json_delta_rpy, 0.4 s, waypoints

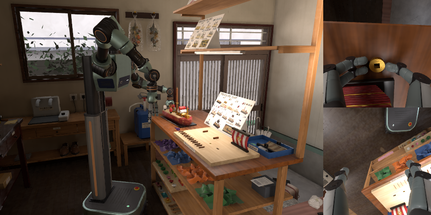R 411 -361 243, 0 0 -100, 0 100 0, 126, tips 0 -75 146, 12 74 147, -12 74 147. L 373 574 -1, 1 -1 -100, 88 47 0, 35, tips 0 25 129, 12 -27 130, -12 -27 130. Base. Camera 680 -1544 593, -18 96 -24, 98 18 -1

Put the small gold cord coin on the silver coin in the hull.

{"right": {"position": {"x": -0.1, "y": 0.0, "z": 0.0}}, "left": {"position": {"x": 0.0, "y": 0.5, "z": -0.1}, "rotation": {"roll": 0.1, "pitch": -0.1, "yaw": 0.0}, "grip": 0.20, "thumb": {"thumb_x": 0.0, "thumb_y": -3.9, "thumb_z": 0.1}, "index": {"index_x": 0.0, "index_y": 6.0, "index_z": 0.5}, "middle": {"middle_x": 0.0, "middle_y": 6.5, "middle_z": 0.1}}, "base": {"forward": 0.1, "left": -0.2, "turn_left": 0.0}}
